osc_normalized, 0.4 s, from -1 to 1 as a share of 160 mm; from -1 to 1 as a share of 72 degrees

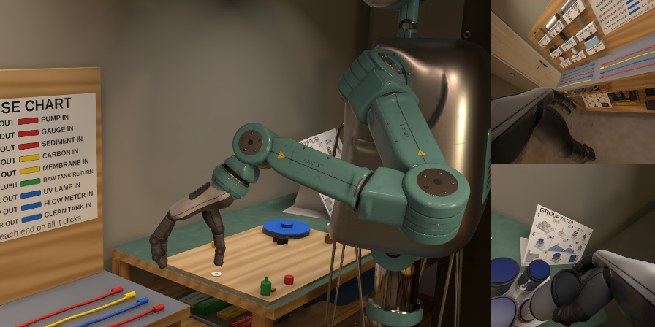R 193 -713 298, 0 0 -100, 62 -79 0, 69, tips 15 5 124, 24 88 125, 7 89 125. L 247 500 279, 0 1 -100, -87 -50 0, 77, tips 15 -1 124, 24 -93 126, 7 -93 126. Base. Camera -258 1374 658, 42 -89 -21, -90 -43 3

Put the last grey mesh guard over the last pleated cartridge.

[-0.001, 0.007, -0.125, 0.001, -0.007, 0.000, -0.12, 0.000, 0.000, 0.000, -0.010, -0.001, 0.000, 0.000, 0.000, 0.000, 0.000, 0.000, 0.000, 0.000, 0.000, 0.000, -0.60, 0.000, 0.000, 0.000, 0.000, 0.000, 0.000, 0.000, 0.000, 0.000, 0.000, 0.000, 0.000]
